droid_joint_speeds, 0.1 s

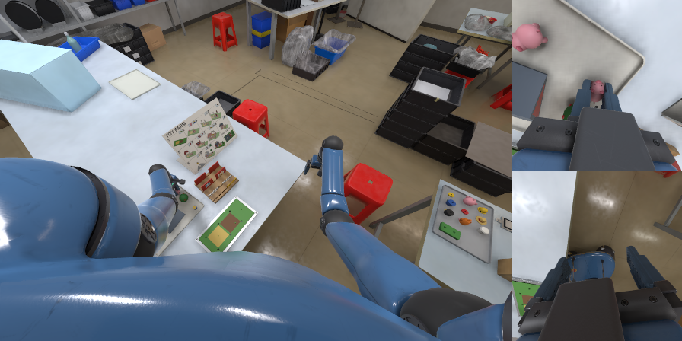R joints -3 29 71 0 -100 3, 606 -185 198, 0 0 -100, 0 -100 0, 94. L joints 47 28 40 0 -68 40, 409 572 26, 0 0 -100, 100 -4 0, 22. Torso joints 790. Base. Camera 97 16 951, 51 12 -85, 23 -97 0

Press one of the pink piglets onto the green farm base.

[0.00, 0.00, 0.01, 0.00, 0.00, 0.00, 0.00, 0.00, -0.01, 0.01, 0.00, -0.01, 0.00, 1.00, 0.000, 0.000, 0.000, 0.00]
